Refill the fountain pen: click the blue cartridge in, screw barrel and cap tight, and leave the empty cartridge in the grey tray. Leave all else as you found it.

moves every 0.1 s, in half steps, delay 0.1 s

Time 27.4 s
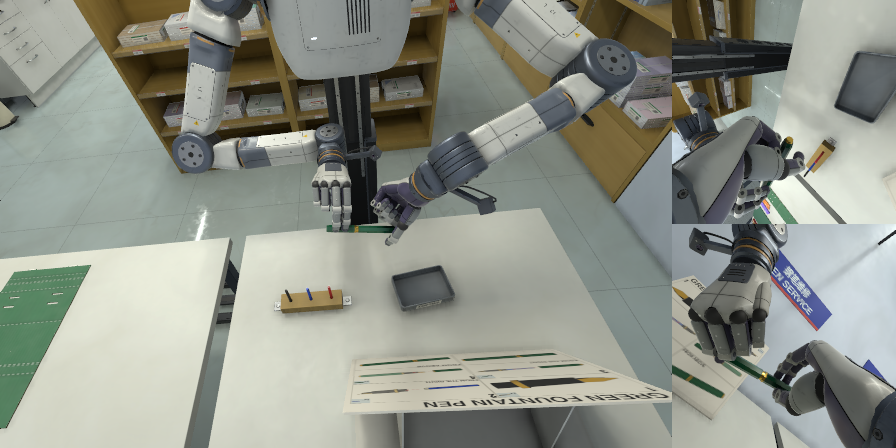C550 R486629358493561421512422438010t515533624i524558625m506558625r490543556l478542551e402616414 L506636356435564460505451413000t536453617i521458564m505460564r490463559l478463555e604585396

hold
Lt498491491
hold
Lt498490491
Lt497488489
Lt497486488
Lt497485486i500501501
Rt503519494 Lt497484485
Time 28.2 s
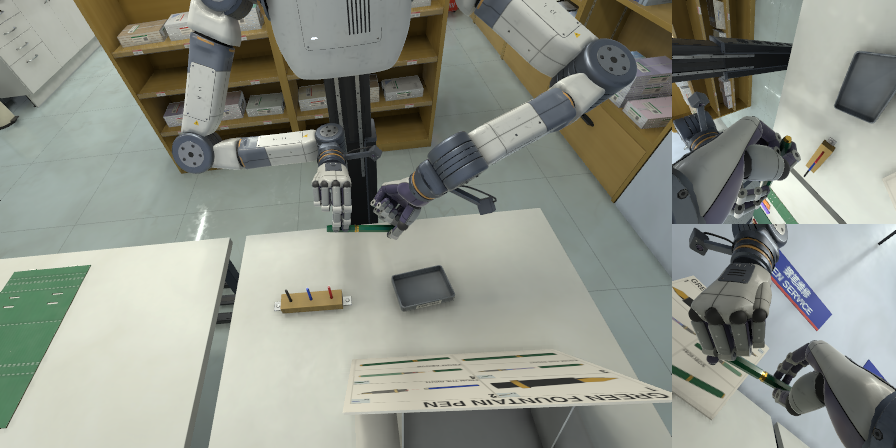C550 R486629358493561421513422438010t515533624i524558625m506558625r490543556l478542551e402616414 L506636356434564460505451413000t536444609i521457563m505460564r490463559l478463555e604585396

Lt496483484
Lt496482482
Lt496481481i499502501
Lt495480480
L500500500513502501500t495480479i499502502
L500500498529506501500t495479477
L499500496537508501500t495478476
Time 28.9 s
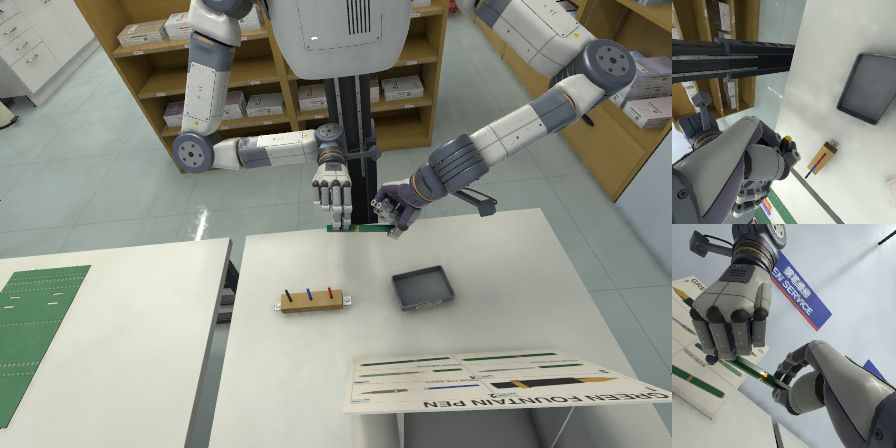C550 R486629358493561421513422438010t515533624i524558625m506558625r490543556l478542551e402616414 L506636356434566465504457410000t536443608i520458563m505460564r490463559l478463555e603585396

L499500496537508501500t494478475
L500502498537506501500t494477476
L500502500539506501500t494477475
L500502500539508501500t494476474
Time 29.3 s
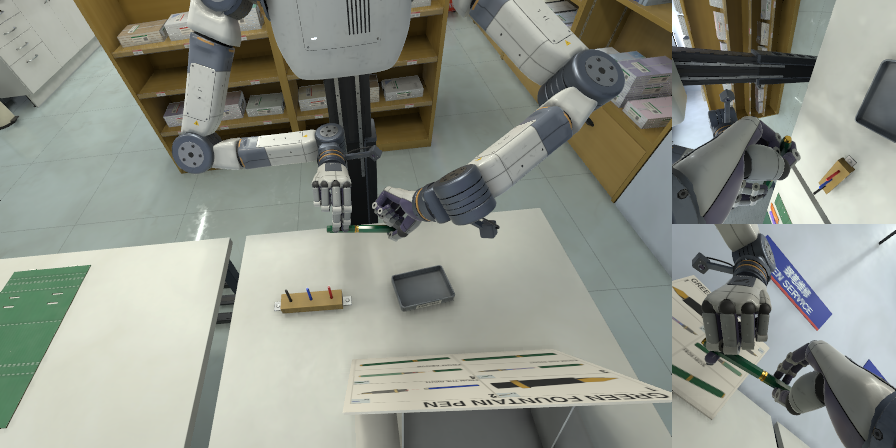C550 R486629358493561421513422438010t515534624i525558625m506559626r490543556l478542551e402616414 L506636356432572488500483402000t536443608i520458563m505460564r490463559l478463555e597586391

L500502500537508501500t494476473
L500502500523504501500
L500500500t493476473i500502502
L500500500502500500500
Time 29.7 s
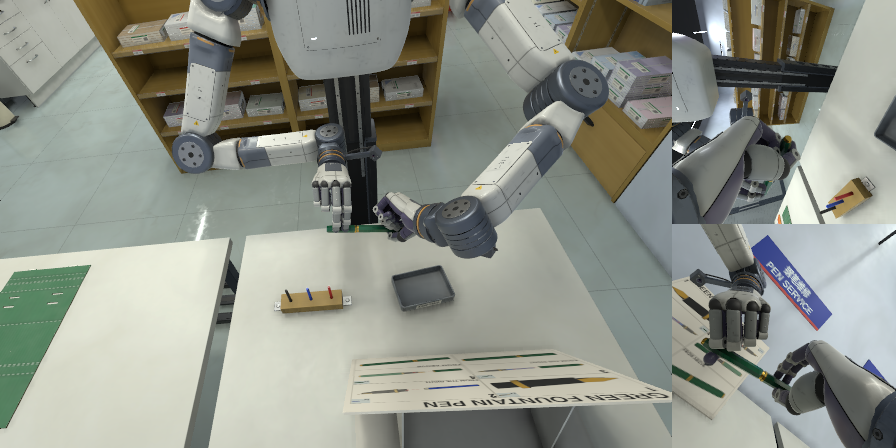C550 R486629358493561421512422438010t515534624i525558625m506558626r490543556l478542551e402616414 L506637357431572506496504400000t536443608i520458563m505460564r490463559l478463555e589588387

hold
hold
L500500500t493476472
Lt494481485
